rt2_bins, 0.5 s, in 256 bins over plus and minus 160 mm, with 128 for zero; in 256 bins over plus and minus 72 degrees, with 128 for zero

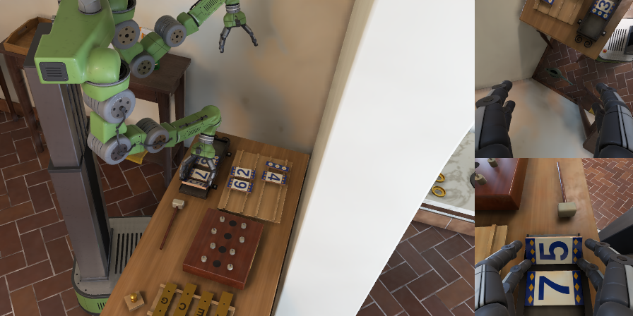R 351 -59 851, -23 -57 -79, -93 38 0, 99, tips 18 -57 147, 18 57 147, -18 48 148, -18 -48 148. L 547 427 1162, 19 -17 -97, -98 -9 -18, 126, tips 18 74 147, 18 -74 147, -18 -74 147, -18 74 147. Base. Camera 268 -1269 2209, 14 69 -71, 99 -11 8

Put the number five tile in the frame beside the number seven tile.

0 128 127 127 133 125 129 55 128 128 128 128 128 128 128 128 128 128 128 128 128 128 128 128 128 128 0 128 128 128 128 128 128 128 128 128 128 128 128 128 128 128
